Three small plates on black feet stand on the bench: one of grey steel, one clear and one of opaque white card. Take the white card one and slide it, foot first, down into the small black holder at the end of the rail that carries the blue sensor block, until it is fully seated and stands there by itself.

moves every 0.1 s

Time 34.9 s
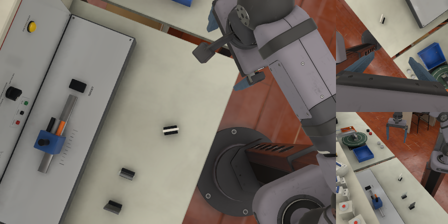C585 R530670292500600501459499591128e568610226

R500500500500500500494
R498504496499500502500
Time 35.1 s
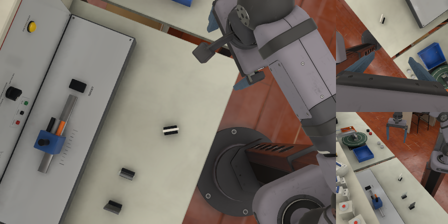C585 R530670292500600501459499591122e568610226

R496509491496499506482
R492518482493499512500
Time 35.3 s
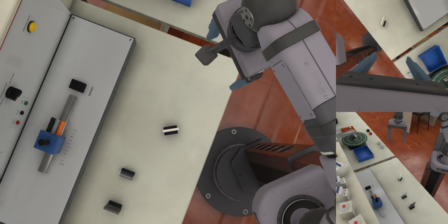C585 R529673289494600497458500591108e569609225

R488528473489500518485
R485534467488501522500
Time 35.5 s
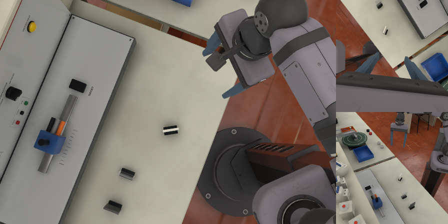C585 R526680283480597488458502591093e572608222

R483536465488501524484
R482537464489503524500
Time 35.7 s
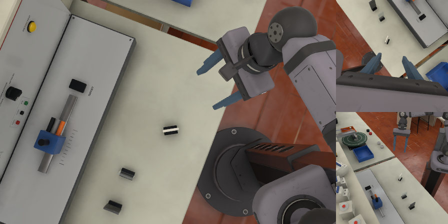C585 R522688275463591480458503591077e575606220

R482538465490505524484
R482538466492507523500
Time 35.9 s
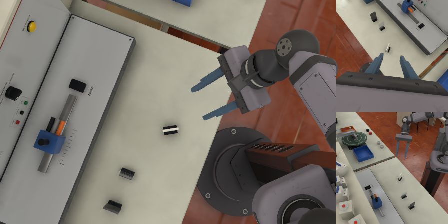C585 R519696267447581476462502592061e577606219

R481538467493509522486
R481538471495511519500
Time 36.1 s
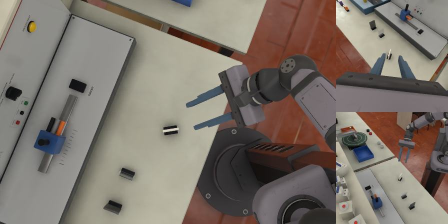C585 R514705260433571476468501595047e578606220

R482539477497513516495
R485533485498512511500
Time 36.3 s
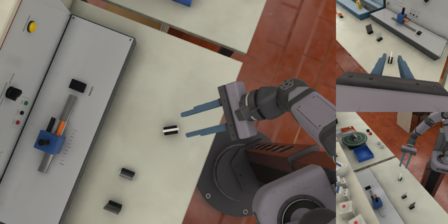C585 R511713256424563482477501597042e577607223

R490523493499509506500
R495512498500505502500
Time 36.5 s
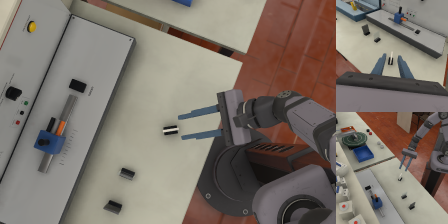C585 R509717255421560486483501598042e576609227

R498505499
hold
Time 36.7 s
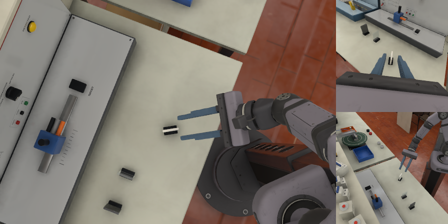C585 R509718255421560486483500599042e576609227

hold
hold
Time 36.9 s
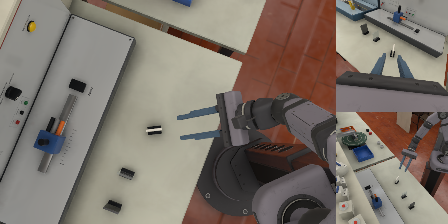C585 R509718255421560486483500599042e576609227

hold
hold
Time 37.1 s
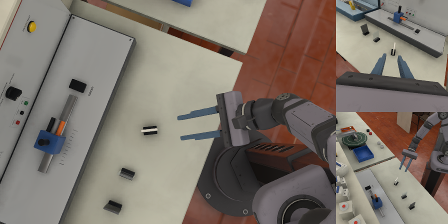C585 R509718255421560486483500599042e576609227

R491499500500501500500
R482499499500502500500
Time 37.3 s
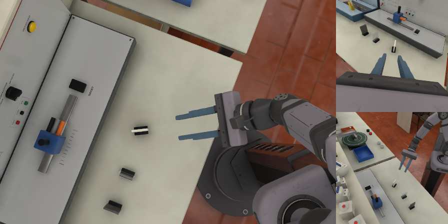C585 R506717255421560487484500599042e575609227

R472500497500502500500
R467500497500503500500
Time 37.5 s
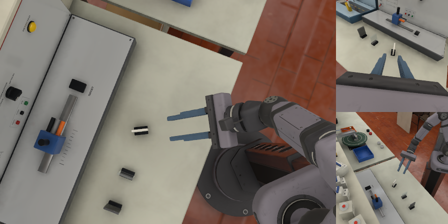C585 R500717254421560488486500599042e573609226

R471500498
R480500499
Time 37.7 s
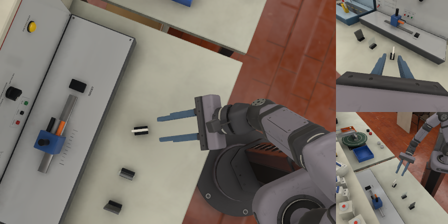C585 R494717253421560489487500599042e570609226

R491500499500501501500
hold
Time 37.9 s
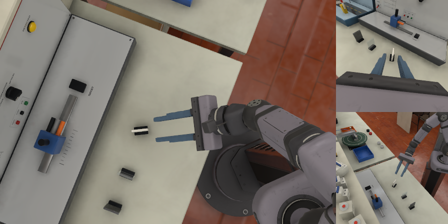C585 R493717253420560490488500599042e569610226

R500500500
hold
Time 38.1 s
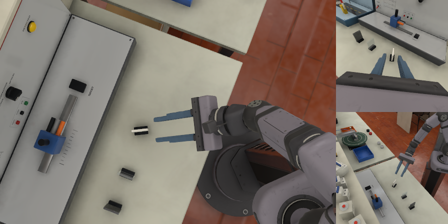C585 R493717253420559490488500599042e569610226

R499500500
R492500500
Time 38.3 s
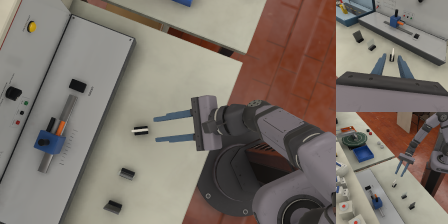C585 R492717253420559490488500599042e568610226

R485500501
R483500501
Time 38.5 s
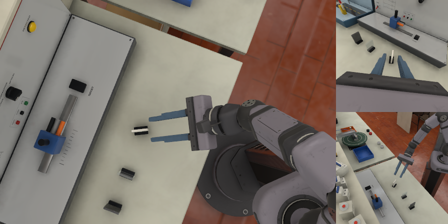C585 R488717253420559490488500599042e567610226

R485500501
R492500500
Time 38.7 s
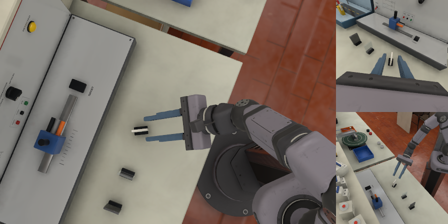C585 R485717254420560490488500599042e565611226

R497500499
hold
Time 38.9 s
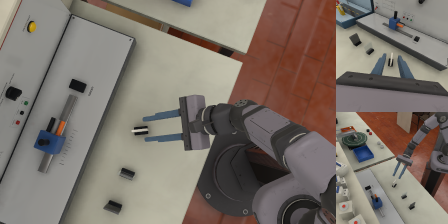C585 R485717253420559490488500599042e565611226

hold
R496505500
R491511500
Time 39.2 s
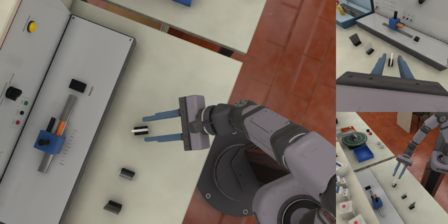C585 R485718253420559490488500599042e564611227

R485518499
R481521498
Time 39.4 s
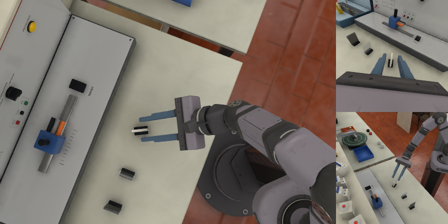C585 R481722253420559490488500599042e561613229

R483520498
R486516499
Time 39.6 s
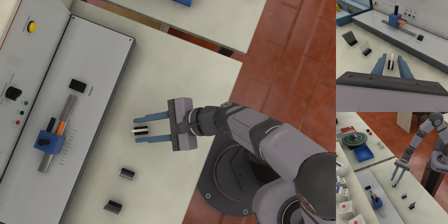C585 R477726253420559490488501599042e557616232

R491511499
R495506500
